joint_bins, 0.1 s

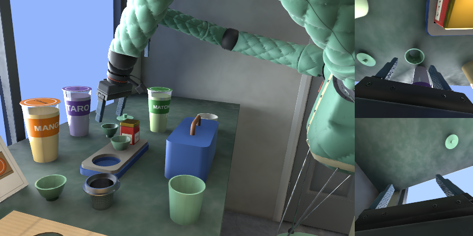R joints 100 21 -83 69 94 -102 49, 939 -61 254, 0 0 -100, 0 100 0, 110. L joints -44 136 28 108 104 -45 40, 802 350 77, 28 -3 -96, 12 99 0, 82. Torso joints 479. Camera 285 1015 327, 36 -89 -29, -92 -40 6

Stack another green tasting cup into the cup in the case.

128 128 128 128 128 128 128 255 126 129 128 128 127 130 129 190 128
